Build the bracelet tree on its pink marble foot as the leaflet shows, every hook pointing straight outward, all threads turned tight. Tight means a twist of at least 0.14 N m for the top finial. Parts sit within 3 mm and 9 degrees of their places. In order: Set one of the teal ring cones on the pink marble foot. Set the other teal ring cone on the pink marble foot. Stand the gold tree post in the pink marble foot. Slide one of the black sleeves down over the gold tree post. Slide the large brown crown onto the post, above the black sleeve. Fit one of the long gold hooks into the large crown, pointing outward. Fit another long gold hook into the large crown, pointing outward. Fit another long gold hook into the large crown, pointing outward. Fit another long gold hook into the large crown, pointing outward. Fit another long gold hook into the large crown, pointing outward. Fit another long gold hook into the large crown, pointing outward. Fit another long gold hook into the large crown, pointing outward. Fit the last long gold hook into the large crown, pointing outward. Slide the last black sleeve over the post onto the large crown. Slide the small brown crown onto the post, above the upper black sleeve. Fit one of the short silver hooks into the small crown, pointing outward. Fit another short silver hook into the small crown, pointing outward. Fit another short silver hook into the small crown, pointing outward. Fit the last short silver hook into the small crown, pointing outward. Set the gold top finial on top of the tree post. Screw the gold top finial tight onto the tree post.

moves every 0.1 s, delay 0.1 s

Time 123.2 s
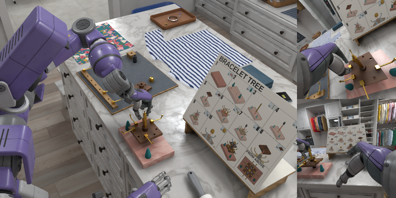C540 R498714405509564577588459524096t515488623i521606624m504606625r487607622e409710327 L492717493501600496423498436009t515471624i515435626m506457573r490460566e436654544

L468495532506465507500m500499501e496487499
L469505533505465508500e496484496
L470508532504464509500e496485496
L471511531503465509500e496497502
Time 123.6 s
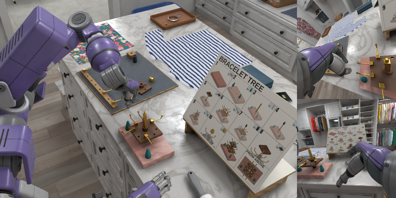C540 R498714405509564577588459524096t515488623i521606624m504606625r487607622e409710327 L478715507492600502465499406010t515471624i515436626m506456574r490460566e434648544

L472514531502465510500e495506508
L471517533501464510500e492507511
L471518533500465509500e488505513
L472521533498467508500e484511518
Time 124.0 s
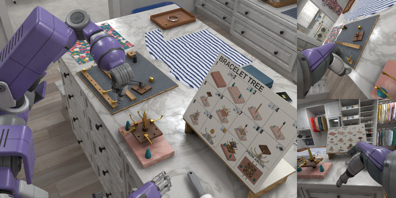C540 R498714405509564577588459524096t515488623i521606624m504606625r487607622e409710327 L465721521478597495518499402010t515471624i515436626m506456574r490460566e430650548

L474523533498471508500
L483520525498480506500
L492515515499488503500
L498509507
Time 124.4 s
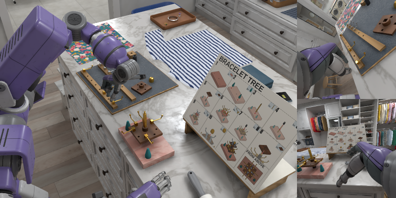C540 R498714405509564576588459524096t515488623i521606624m504606625r487607622e409710327 L456730532473595483553500415010t515471624i515436626m506456574r490460566e425657555

hold
L500500500500500500500
hold
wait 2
L503504501
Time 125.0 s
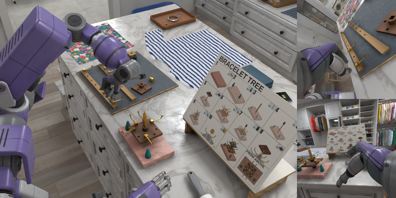C540 R498714405509564576588459524096t515488623i521606624m504606625r487607622e409710327 L456732533473594482556500417010t515471624i515436626m506456574r490460566e425657555

L506509502
L507512503
L507513504
L506512503
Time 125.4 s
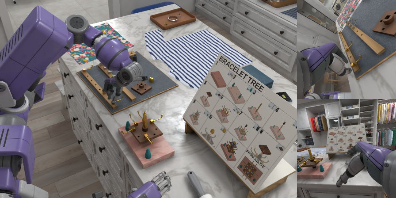C540 R498714405509564576588459524096t515488623i521606624m504606625r487607622e409710327 L459736535472594482556500417010t515471624i515436626m506456574r490460566e427660554

L504509502
L502504501
hold
hold
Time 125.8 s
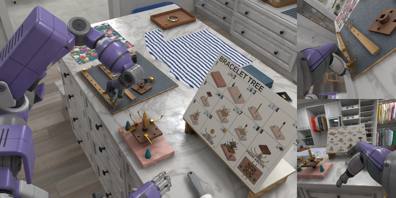C540 R498714405509564576588459524096t515488623i521606624m504606625r487607622e409710327 L460739535473594482555500417010t515471624i515436626m506456574r490460566e428661554

Lt500497500i500503500
Lt499495500i500506500
hold
Lt500496500i501506500
Lt501496500i501506500
